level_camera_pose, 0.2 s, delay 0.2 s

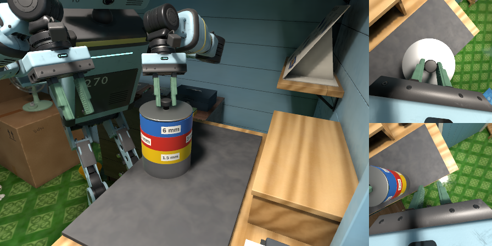R -209 201 438, 32 91 -27, -64 -1 -77, 32. L -42 230 571, 8 90 -43, -98 0 -17, 29. Camera 437, 1 45 89, 100 -3 0
R448550360532591473436499423032 L490558393508590457402500483029

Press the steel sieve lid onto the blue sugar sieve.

L490561393508590457402500483000
